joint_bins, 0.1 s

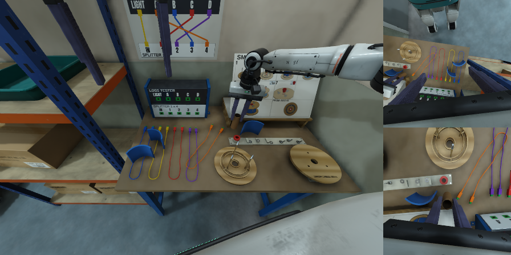R joints 109 49 -120 79 -75 77 -125, 531 -359 112, 0 0 -100, 50 87 0, 30. L joints 141 4 -114 65 -37 98 -127, 440 18 405, 0 0 -100, 0 100 0, 128. Torso joints 370. Base. Camera 147 -22 520, 67 -19 -72, -28 -96 0

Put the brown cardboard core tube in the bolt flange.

138 132 130 137 129 136 139 0 128 128 128 128 128 128 128 255 128 128 128 128
